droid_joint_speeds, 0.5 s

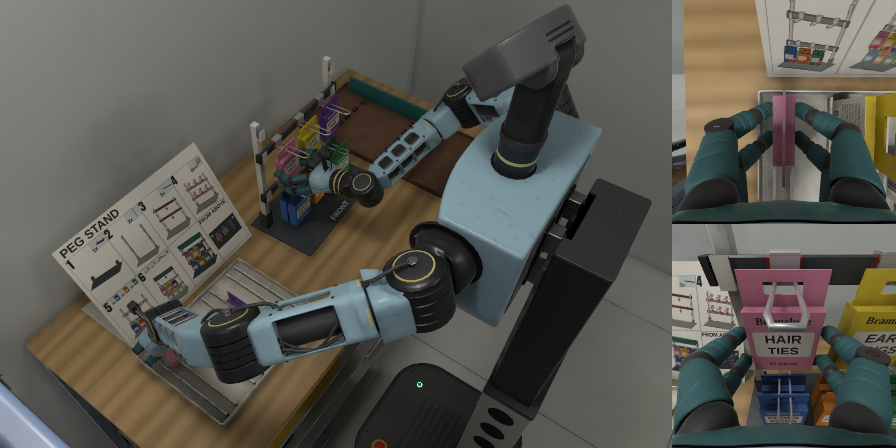R joints 54 33 -99 95 149 66 20, 590 -99 989, 97 5 -23, 5 -100 1, 76, tips 19 -46 131, 19 46 131, -19 46 131, -19 -46 131. L joints 73 48 -118 61 -91 25 -69, 586 405 853, 42 0 -91, -1 -100 0, 17, tips 19 17 130, 19 -17 131, -19 -17 131, -19 17 131. Torso joints 836. Base. Camera -84 669 2015, 36 -52 -77, -82 -58 0

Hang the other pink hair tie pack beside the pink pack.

[-0.10, 0.44, -0.33, 0.54, -0.53, -0.14, 0.14, 0.32, 0.000, 0.000, 0.000, 0.000, 0.000, 0.000, 0.000, 0.000, 0.000, 0.000, 0.000, 0.000, 0.03, 0.02, -0.01, 0.04, -0.02, 0.02, 0.02, 0.98, 0.000, 0.000, 0.000, 0.000, 0.000, 0.000, 0.000, 0.000, 0.000, 0.000, 0.000, 0.000, 0.001, 0.000, 0.000, 0.000]
